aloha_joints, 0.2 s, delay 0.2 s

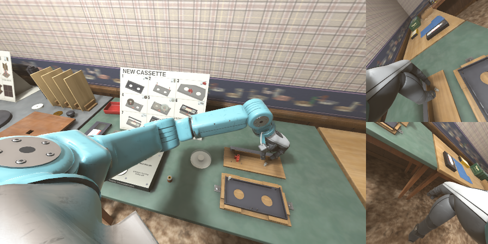R joints -35 42 29 144 40 -71 20, 302 -365 765, -13 0 -99, 99 0 -13, 96, tips 15 -12 123, 21 106 124, 4 106 125. L joints 67 19 -52 80 50 -68 3, 623 61 815, -1 0 -100, -75 66 0, 9, tips 15 -30 124, 15 -64 125, 6 -44 74. Torso joints 214. Base. Head 44 41. Camera 168 58 1275, 54 52 -66, 70 -72 0
[1.163, 0.330, -0.899, 1.395, 0.873, -1.189, 0.050, 0.10, 0.015, -0.030, 0.124, 0.015, -0.064, 0.125, 0.006, -0.044, 0.074, -0.611, 0.731, 0.500, 2.511, 0.689, -1.246, 0.353, 1.00, 0.015, -0.012, 0.123, 0.021, 0.106, 0.124, 0.004, 0.106, 0.125, 0.214, 0.000, 0.000, 0.000, 0.773, 0.723]

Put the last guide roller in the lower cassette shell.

[1.162, 0.283, -0.913, 1.294, 0.843, -1.132, 0.028, 0.10, 0.015, -0.029, 0.124, 0.015, -0.064, 0.125, 0.006, -0.044, 0.074, -0.611, 0.730, 0.501, 2.511, 0.691, -1.245, 0.352, 1.00, 0.015, -0.012, 0.123, 0.021, 0.106, 0.124, 0.004, 0.106, 0.125, 0.214, 0.000, 0.000, 0.000, 0.771, 0.723]
